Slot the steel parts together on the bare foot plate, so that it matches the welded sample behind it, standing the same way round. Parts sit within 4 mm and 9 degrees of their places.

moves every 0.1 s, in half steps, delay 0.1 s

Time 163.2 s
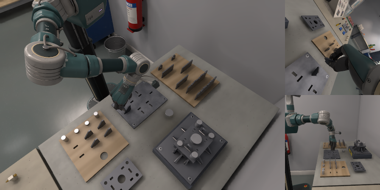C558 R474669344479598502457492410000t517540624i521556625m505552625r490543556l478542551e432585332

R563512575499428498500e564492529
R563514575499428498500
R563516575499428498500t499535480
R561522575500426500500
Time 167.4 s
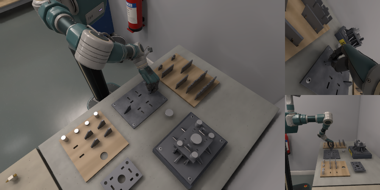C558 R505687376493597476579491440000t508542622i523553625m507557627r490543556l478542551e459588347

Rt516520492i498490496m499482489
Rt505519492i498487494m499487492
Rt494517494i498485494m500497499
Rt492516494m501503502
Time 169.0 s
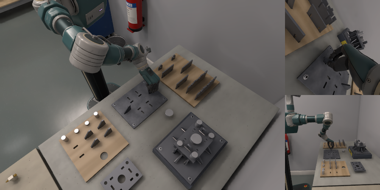C558 R505687375488597477587499451000t520539624i524555625m506552624r490543556l478542551e453588343

R499498498504482509500
R497498499501486508500i498492497m499492496
R500498500500490504500
R501498502501496502500
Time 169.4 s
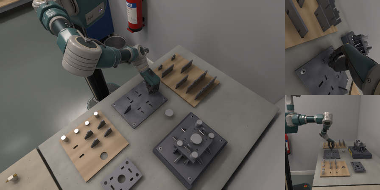C558 R505686374485596478592505460001t517539624i524555625m506553625r490543556l478542551e451588341

hold
Rt495516493m500491495
hold
hold
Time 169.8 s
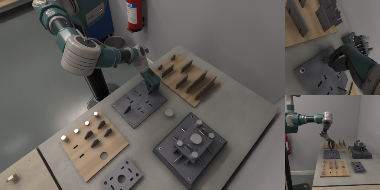C558 R505686374484596478592506462001t516538624i524555625m506553625r490543556l478542551e450588341

R500498504498504501500
R500500504496510500500
R500500506493516498500
R500500506491522499500
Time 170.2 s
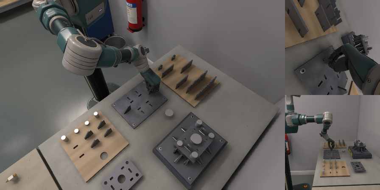C558 R505686374484596477590505458001t515538624i523554625m506554625r490543556l478542551e452589342

R500500506491524499500
R500502506491524499500
R500502506491524499500
R500500506491522499500
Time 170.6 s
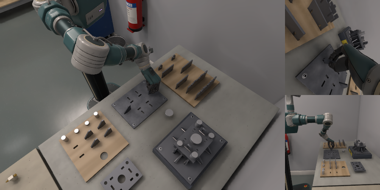C558 R505687375480595474582502443001t515538624i523554625m506554625r490543556l478542551e458591346

R500500506493518498500
R500500504494512500500
R499498503
R499498503498502501500
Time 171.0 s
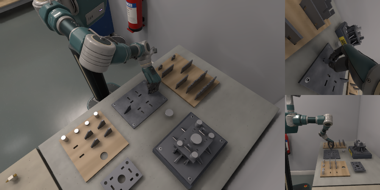C558 R505687375478593472575498434001t514538624i523554625m506554625r490543556l478542551e461593349

hold
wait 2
R500500504499502498500
R500500504497506497500
R500500504496508495500
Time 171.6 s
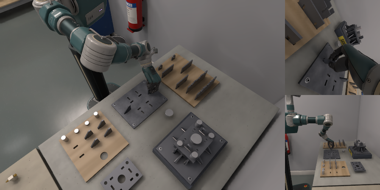C558 R505687375478593472575497433001t514538624i523554625m506554625r490543556l478542551e461594349

R500500504497508497500
R499500503497506499500
R501502502
R501504502
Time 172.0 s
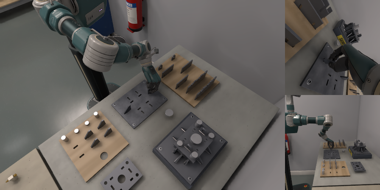C558 R505687375478593471571495430001t514538624i523554625m506554625r490543556l478542551e462595350

R500504500
R500504500
R501506502t498517494m499490495
R499508503
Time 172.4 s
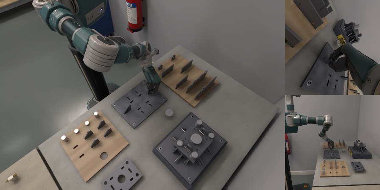C558 R505688375478593471571495430001t514538624i523554625m506554625r490543556l478542551e462595350

R499510503
R499508503
hold
hold
